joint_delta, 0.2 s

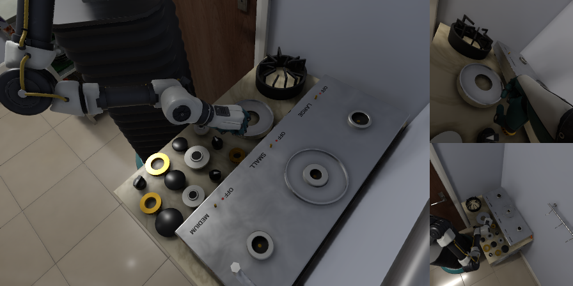R joints -37 41 114 21 -26 16, 316 -360 48, 19 3 -98, 97 15 19, 7, tips 17 31 107, 18 63 108, 6 44 74, -10 40 66, -21 39 60. Torso joints 449. Base. Camera 299 -801 683, -6 53 -84, 99 -3 -9

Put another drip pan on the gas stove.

R511439511582467336500t500499500i500500500m500500500r500500499l500500500 B500500500
